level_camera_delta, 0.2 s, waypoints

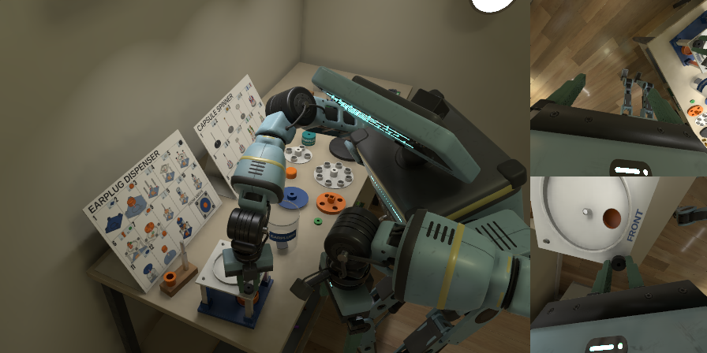R -35 892 672, 0 100 0, 98 0 17, 25. L 133 692 453, 0 100 1, -23 -1 97, 110. Base. Camera 1048, 0 63 78, 100 -1 0

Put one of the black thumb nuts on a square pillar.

R500500500500500500515 L500500500 B500500500
